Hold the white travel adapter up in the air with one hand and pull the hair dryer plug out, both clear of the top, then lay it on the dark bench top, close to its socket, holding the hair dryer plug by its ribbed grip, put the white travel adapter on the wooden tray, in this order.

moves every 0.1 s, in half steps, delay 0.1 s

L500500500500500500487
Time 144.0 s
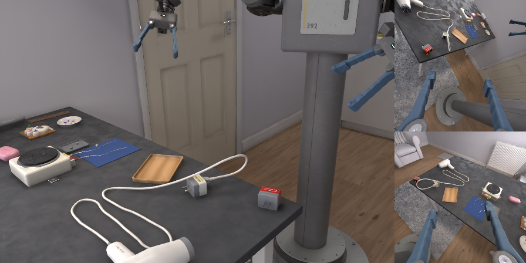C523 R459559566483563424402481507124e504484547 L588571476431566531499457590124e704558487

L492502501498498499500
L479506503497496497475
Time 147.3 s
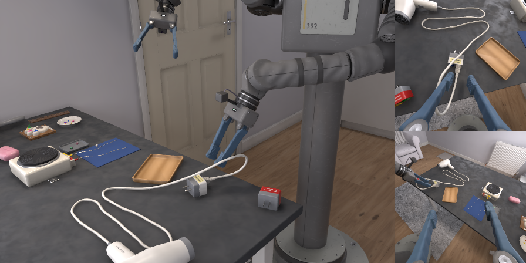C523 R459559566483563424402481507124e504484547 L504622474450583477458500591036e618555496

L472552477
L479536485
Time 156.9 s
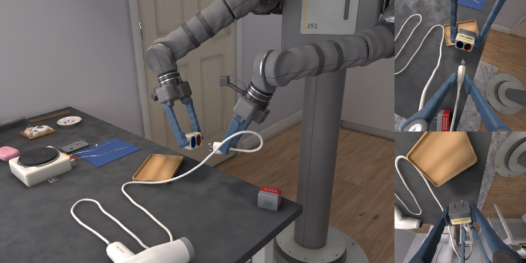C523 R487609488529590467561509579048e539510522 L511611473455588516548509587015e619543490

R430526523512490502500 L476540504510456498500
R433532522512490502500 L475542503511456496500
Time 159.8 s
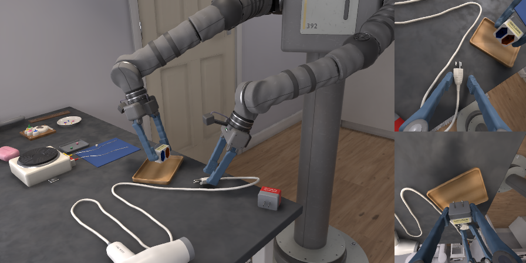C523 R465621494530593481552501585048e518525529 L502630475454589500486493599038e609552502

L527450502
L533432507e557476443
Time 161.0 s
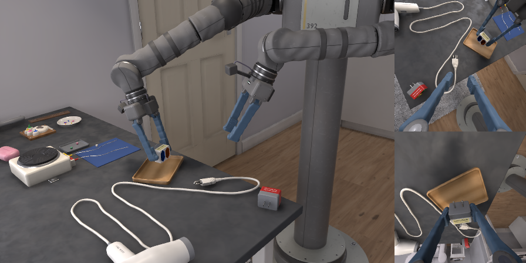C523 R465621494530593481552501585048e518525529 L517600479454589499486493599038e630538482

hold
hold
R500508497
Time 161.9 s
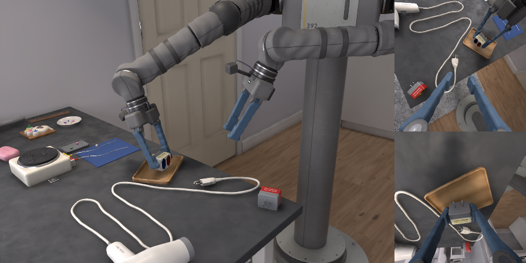C523 R466629492531593481552500586048e516530530 L517600479454589500486493599038e631538482

R498520499
R500512500
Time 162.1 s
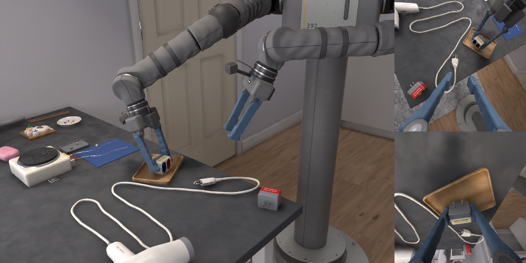C523 R466631492530593481552501586048e516532530 L517600479454589500486493599038e631538482

hold
hold
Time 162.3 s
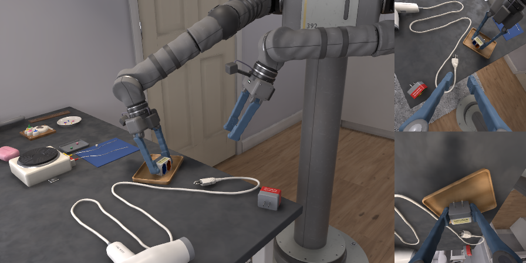C523 R466631492530593481552501585048e516532530 L517600479454589500486493599038e630538482

R500502500500500500517
hold
hold
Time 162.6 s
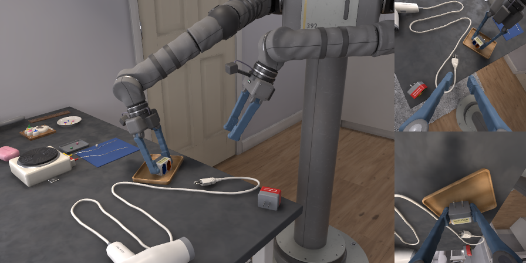C523 R466631492530593481552500585048e516532530 L517600479454589500486493599038e630538482

hold
hold
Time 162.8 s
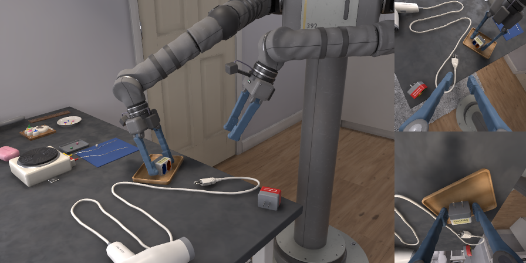C523 R466631492530593481552500585065e516533530 L517600479454589500486493599038e631538482

R500500500
R500498500
R496486502
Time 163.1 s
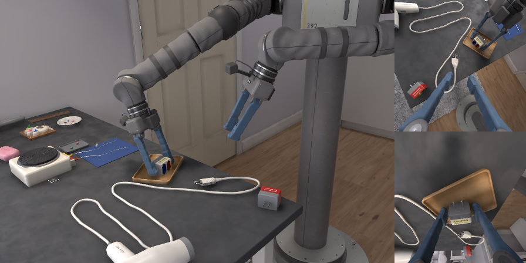C523 R466631492530593481552501585065e516532530 L517600479454589500486493599038e631538482

R492468504
R485444509
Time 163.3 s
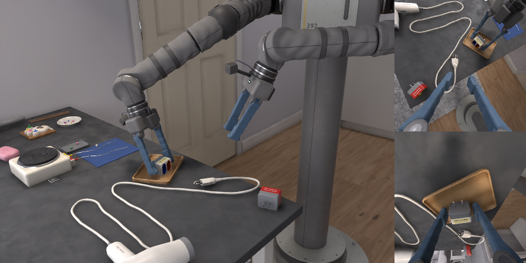C523 R465629493530593481552501585065e516531530 L517600479454589500486493599038e630538482

R481424513
R477408515
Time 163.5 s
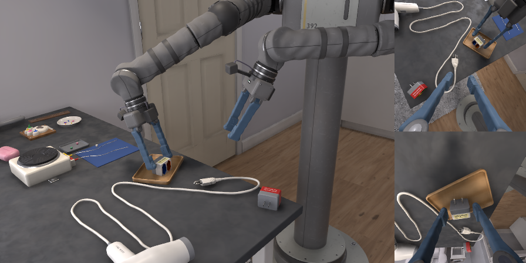C523 R464623494530593481552501585065e516527530 L517600479454589500486493599038e631538482

R475402515
R477408515
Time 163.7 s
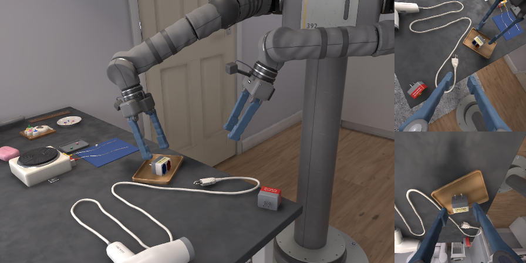C523 R462615495530593480552501585065e516522530 L517600479454589500486493599038e631538482

R479422513
R484440510
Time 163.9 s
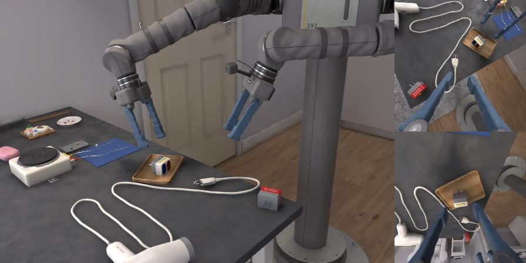C523 R460607496530593481552501585065e515517530 L517600479454589500486493599038e631538482

R489458507
R495476503
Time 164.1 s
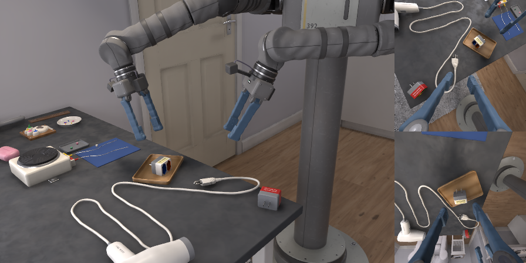C523 R459603497530593481552501585065e515515530 L517600479454589500486493599038e631538482

hold
hold
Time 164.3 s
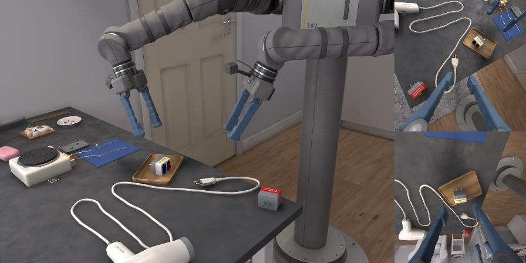C523 R458602497530593481552501585065e515514531 L517600479454589500486493599038e631538482

hold
hold
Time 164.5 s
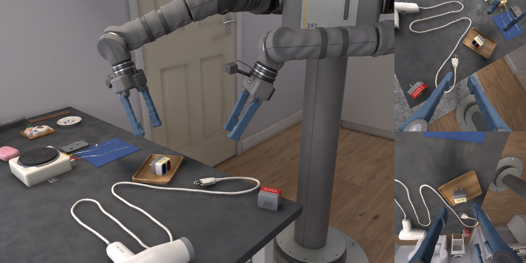C523 R458602497530593481552501585065e515514531 L517600479454589500486493599038e631538482

hold
hold
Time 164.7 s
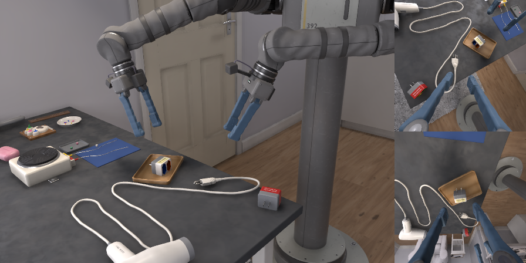C523 R458602497530593481552501585065e515514531 L517600479454589500486493599038e631538482

hold
hold
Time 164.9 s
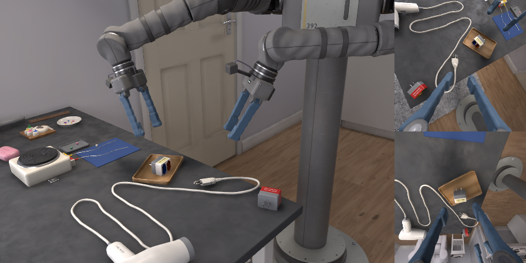C523 R458602497530593481552501585065e515514531 L517600479454589500486493599038e631538482

hold
hold
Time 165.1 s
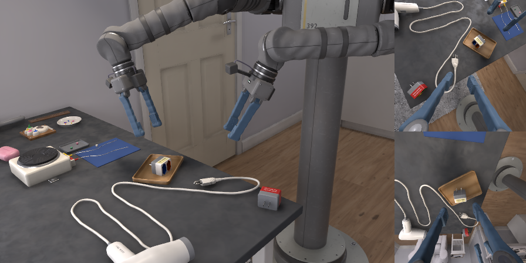C523 R458602497530593481552501585065e515514531 L517600479454589500486493599038e631538482

done
